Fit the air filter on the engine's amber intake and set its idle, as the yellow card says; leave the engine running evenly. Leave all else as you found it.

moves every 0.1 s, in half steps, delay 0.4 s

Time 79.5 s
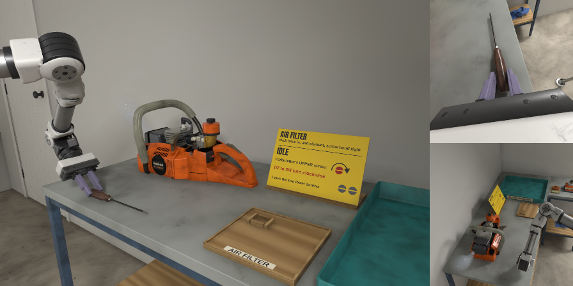C514 R409591458560567455440500420025e413494427

R574482458498438501500e528454400
R584492447498428501500e538474354
R581496441501428502500e532488322
R575498434502434499500e517494304
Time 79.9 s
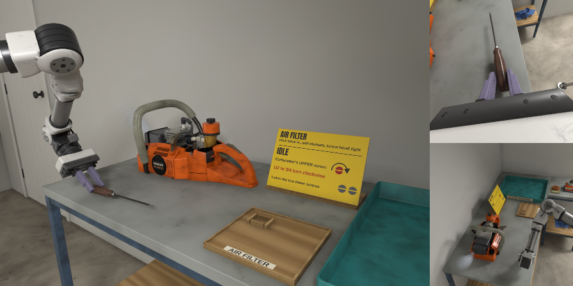C514 R412586457564567461448500415025e414490424

R565502426502440499500e493498298
R559506418500446500500e468504293
R555506414500452500500e445506300
R551508415500454500500e424510310
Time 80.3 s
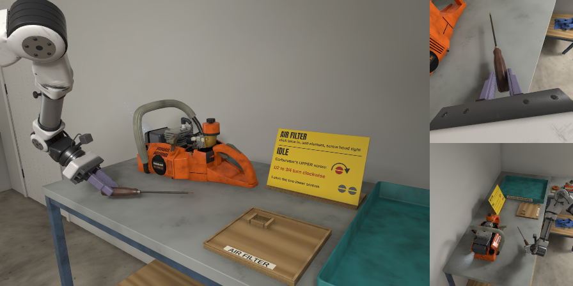C514 R429585445574567497496500400025e420484396

R546512421502458499500e416516337
R533522443502470499500e438526393
R517532470500484500515
R508526491
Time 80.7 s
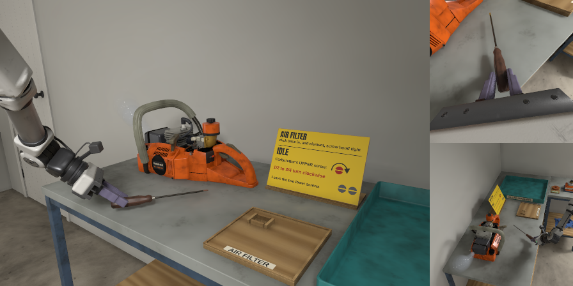C514 R441586428570567524533499406025e415484354

hold
hold
R500500500502502499500
R500500500506500492500
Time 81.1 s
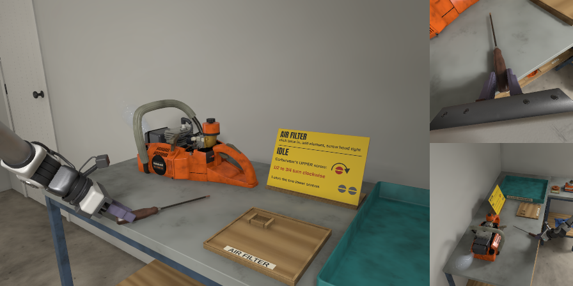C514 R447590418564567537551500414025e402488331

R500498500511500482500
R499498498518500469500
R498496501524500461500
R500496500526500457500
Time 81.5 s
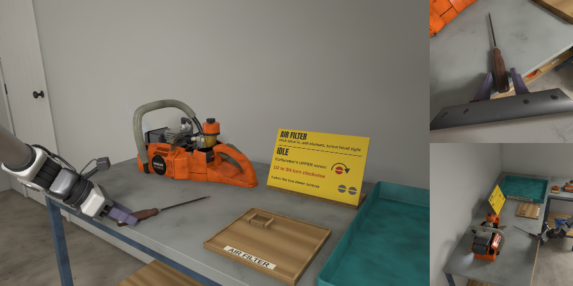C514 R447591418565567537551500414040e402490331

R499496498526500457500
R497496500526500457500
R497496500525500458500
R496498501518500466500
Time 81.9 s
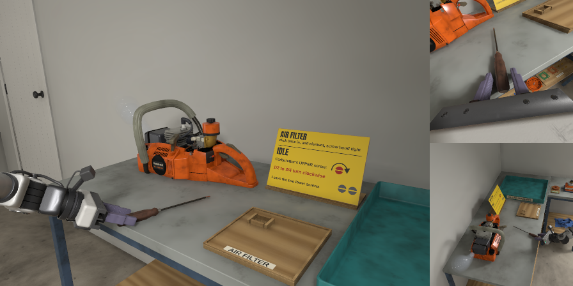C514 R447591418576548545551500414040e394508320

R497498500512500477472
R498498501508500488500
R500498500503500495500
hold
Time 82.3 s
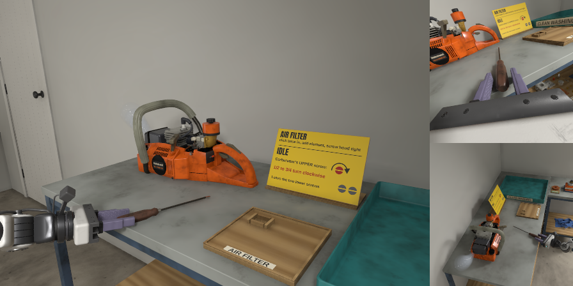C514 R447590417586511550550500414040e380532314

hold
hold
hold
R500492500
